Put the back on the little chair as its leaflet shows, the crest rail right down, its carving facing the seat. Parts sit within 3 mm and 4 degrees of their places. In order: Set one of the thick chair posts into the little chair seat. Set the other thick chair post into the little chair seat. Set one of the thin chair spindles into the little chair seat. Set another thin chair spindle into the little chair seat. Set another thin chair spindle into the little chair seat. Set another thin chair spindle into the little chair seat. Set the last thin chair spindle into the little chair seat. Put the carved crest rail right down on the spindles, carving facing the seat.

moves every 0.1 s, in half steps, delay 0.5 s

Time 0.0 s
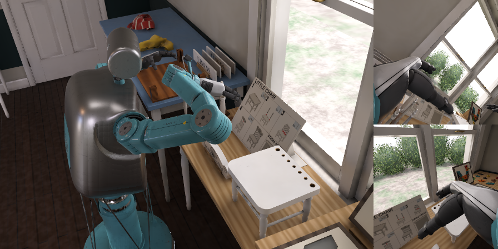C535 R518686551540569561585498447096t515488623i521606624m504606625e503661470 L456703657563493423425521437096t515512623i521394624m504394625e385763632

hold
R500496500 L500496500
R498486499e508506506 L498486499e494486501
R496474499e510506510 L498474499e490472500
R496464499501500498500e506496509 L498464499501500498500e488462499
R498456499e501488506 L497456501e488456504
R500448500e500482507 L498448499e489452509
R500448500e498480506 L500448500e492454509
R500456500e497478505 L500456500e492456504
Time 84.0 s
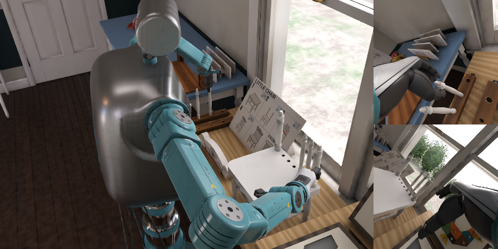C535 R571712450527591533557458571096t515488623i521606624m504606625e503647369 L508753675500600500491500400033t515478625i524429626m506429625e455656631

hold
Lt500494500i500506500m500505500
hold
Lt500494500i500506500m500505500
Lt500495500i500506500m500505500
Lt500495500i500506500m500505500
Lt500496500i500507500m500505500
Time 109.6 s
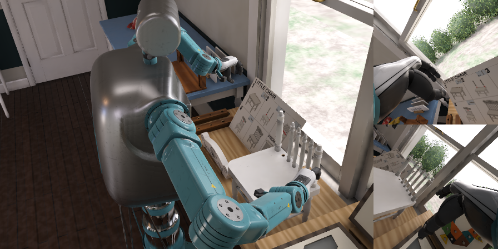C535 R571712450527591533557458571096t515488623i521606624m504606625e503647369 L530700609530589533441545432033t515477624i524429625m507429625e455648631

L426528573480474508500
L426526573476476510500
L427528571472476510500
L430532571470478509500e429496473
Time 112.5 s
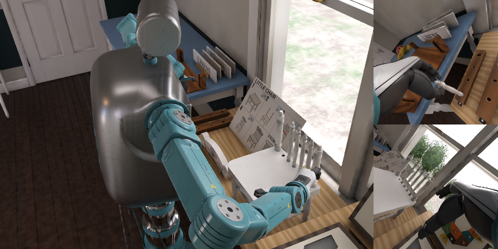C535 R571712450527591533557458571096t515488623i521606624m504606625e503647369 L475753662500600500490500400022t515472624i524435626m507435625e427648629

Lt500501500i500501500m500505500
Li499500499m500506500
Lt501492498i499506498m499502499
Lt501483495i498509497m499504497
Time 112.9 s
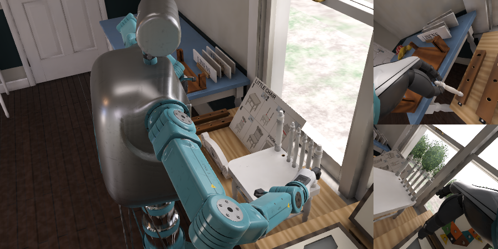C535 R571712450527591533557458571096t515488623i521606624m504606625e503647369 L475753662500600500490500400012t515468624i524441626m507440625e427648629

Lt501483495
hold
Li498509497
hold
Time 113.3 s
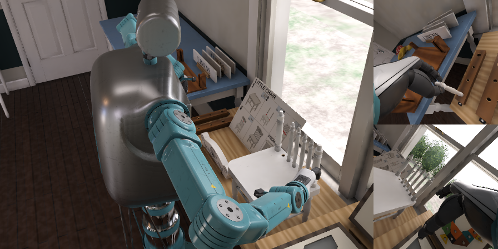C535 R571712450527591533557458571096t515488623i521606624m504606625e503647369 L475753663500600500490500400010t515469625i524443625m507446626e427648629

hold
L500482500
L500462500
L500440500
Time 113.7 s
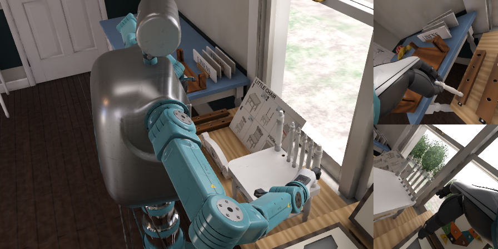C535 R571712450527591533557458571096t515488623i521606624m504606625e503647369 L475753663500600500490500400007t514466624i524444626m506445625e427648629

L501422498
L507406493t503487496i497510496
L514398483500502500500t504485495i497511496m500505497
L526400469500510500500t504483494m500506497
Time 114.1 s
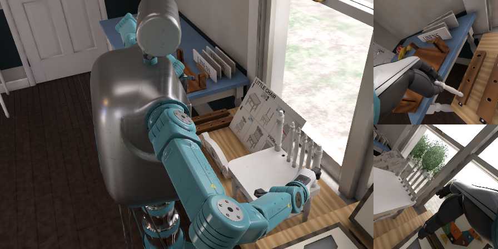C535 R571712450527591533557458571096t515488623i521606624m504606625e503647369 L475749663500600500490500400007t514466624i525444626m506445625e424647628

L539408457500516500500t504481494i497513495
L553420444500520500500
L560432434500522500500
L565444426500526500500
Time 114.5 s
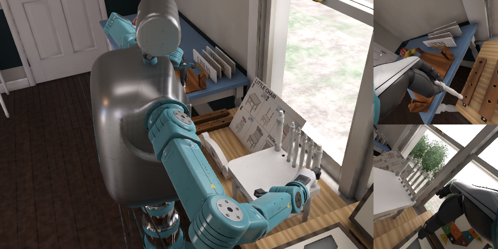C535 R571712450527591533557458571096t515488623i521606624m504606625e503647369 L476730661500600500490500401007t514466624i524444626m506445625e412643623

L569454424499528502500
L571462420499530502500
L572466419498532499500t503485495i497512495m499505498
L572468419498532499500t503487496i498511496m500503499
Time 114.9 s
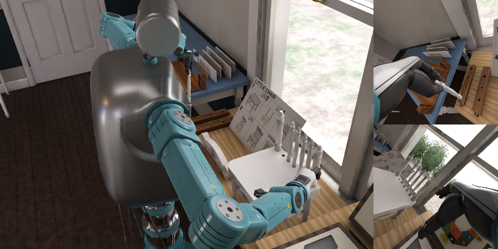C535 R571712450527591533557458571096t515488623i521606624m504606625e503647369 L487712649500600501476501403006t515466624i524443626m507445625e410642622

L571470418500534500500
L570472415500534500500
L569474414499534502500i497511496
L567476413498536499500
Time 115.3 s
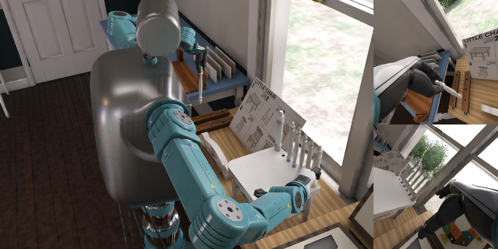C535 R571712450527591533557458571096t515488623i521606624m504606625e503647369 L500704634500600501458501409006t515466624i524443626m506445625e417642626

L566478410498536499500
L563480408500534500500e597496501
L562484406500534500500
L560488405500534500500
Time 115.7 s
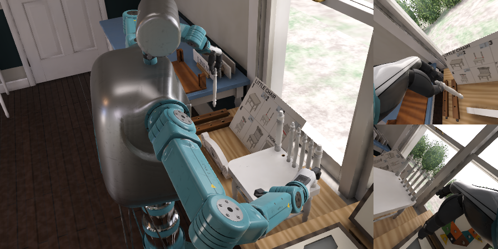C535 R571712450527591533557458571096t515488623i521606624m504606625e503647369 L517697614500600501434500425006t515466624i525443626m507445625e436644631

L557492403498532499500
L555494402498530499500
L553496401500530500500t504485495i497513495m499504498e598496463
L553498398500528500500e594494458
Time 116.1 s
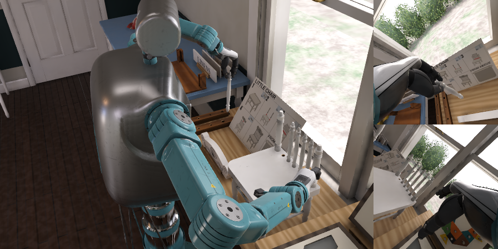C535 R571712450527591533557458571096t515488623i521606624m504606625e503646369 L531692594500600501417501444007t515466624i525443626m507445625e457644631

L552500400498526499500i496513495m499505498e589498452
L553504401498524499500e584502444
L558508404498520499500t505483494i496514494e580506436
L565512411498514499500t504482494m500504498e576508431
